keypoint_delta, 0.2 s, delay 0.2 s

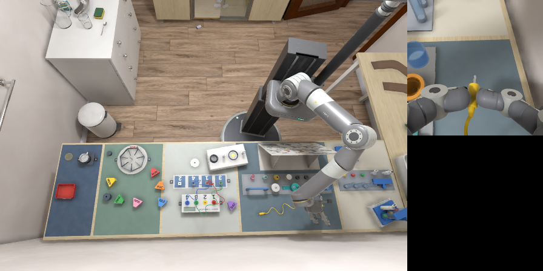R 722 1326 36, 72 68 -12, -12 -5 -99, 5, tips 0 -17 158, 30 98 175, 0 11 161, -30 94 176. Base. Camera 2279, 3 94 33, 100 -3 0

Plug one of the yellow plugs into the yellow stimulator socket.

R465448503481517473471522485t500518489i500497500m500471478r500500500 B500500500
